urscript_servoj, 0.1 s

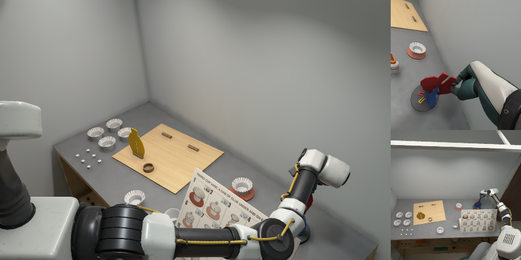R joints 23 61 61 75 -61 -27, 463 -659 201, 9 6 -99, 100 -4 8, 0, tips 15 38 124, 17 51 125, 6 44 69, -10 40 62, -20 38 55. Torso joints 431. Base. Camera -474 -390 1117, 81 8 -58, 5 -100 -6
servoj([0.4083, 1.0695, 1.0611, 1.3148, -1.0577, -0.4651])
rq_move(255)
set_thumb([0.015, 0.038, 0.124])
set_index([0.017, 0.051, 0.125])
set_middle([0.006, 0.044, 0.069])
set_ring([-0.010, 0.040, 0.062])
set_little([-0.020, 0.038, 0.055])
set_torso([0.431])
set_base([0.000, 0.000, 0.0000])

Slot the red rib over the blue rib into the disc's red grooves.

servoj([0.4164, 1.0315, 1.0119, 1.3014, -1.0330, -0.5125])
set_thumb([0.016, 0.046, 0.122])
set_index([0.018, 0.042, 0.122])
set_base([0.000, 0.000, -0.0001])
